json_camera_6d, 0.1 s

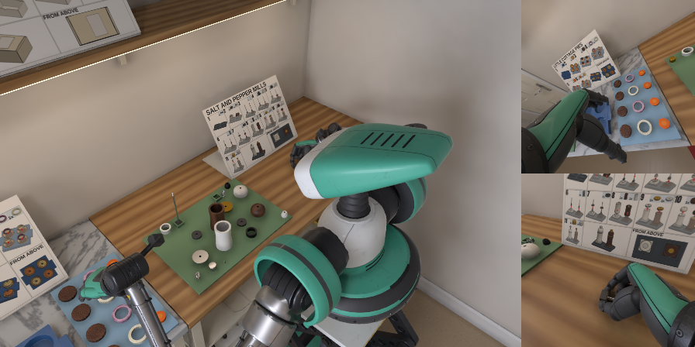R 147 -36 1606, -37 91 20, -76 -42 50, 6, tips 15 30 124, 16 59 125, 6 44 70, -10 40 62, -21 39 56. L -335 290 885, 0 76 66, 88 31 -35, 96, tips 15 12 123, 21 -106 124, 4 -106 125, -13 -107 122, -28 -104 102. Base. Camera 1037, 0 -76 -65
{"right": {"position": [0.147, -0.036, 1.606], "rotation": [-0.538, -0.032, -0.842, -0.757, -0.420, 0.500], "gripper": 0.006, "thumb": [0.015, 0.030, 0.124], "index": [0.016, 0.059, 0.125], "middle": [0.006, 0.044, 0.070], "ring": [-0.010, 0.040, 0.062], "little": [-0.021, 0.039, 0.056]}, "left": {"position": [-0.335, 0.290, 0.885], "rotation": [0.469, -0.579, 0.667, 0.883, 0.307, -0.355], "gripper": 0.096, "thumb": [0.015, 0.012, 0.123], "index": [0.021, -0.106, 0.124], "middle": [0.004, -0.106, 0.125], "ring": [-0.013, -0.107, 0.122], "little": [-0.028, -0.104, 0.102]}, "base": [0.000, 0.000, 0.000]}

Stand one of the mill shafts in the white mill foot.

{"right": {"position": [0.146, -0.041, 1.602], "rotation": [-0.586, 0.103, -0.803, -0.757, -0.423, 0.499], "gripper": 0.000, "thumb": [0.017, 0.045, 0.119], "index": [0.018, 0.044, 0.120], "middle": [0.006, 0.044, 0.068], "ring": [-0.010, 0.040, 0.060], "little": [-0.021, 0.039, 0.054]}, "left": {"position": [-0.335, 0.291, 0.885], "rotation": [0.469, -0.579, 0.667, 0.883, 0.307, -0.355], "gripper": 0.096, "thumb": [0.015, 0.012, 0.123], "index": [0.021, -0.106, 0.124], "middle": [0.004, -0.106, 0.125], "ring": [-0.013, -0.107, 0.122], "little": [-0.028, -0.104, 0.102]}, "base": [0.000, 0.000, 0.000]}
